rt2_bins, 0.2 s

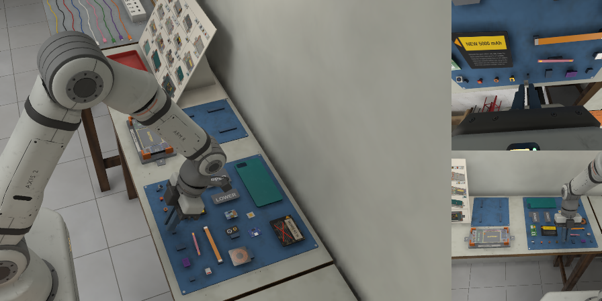R 411 66 39, -43 -1 -90, 3 -100 0, 8. Camera 291 -598 965, 26 66 -71, 94 -35 2

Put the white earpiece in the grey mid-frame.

0 131 157 140 128 128 128 238
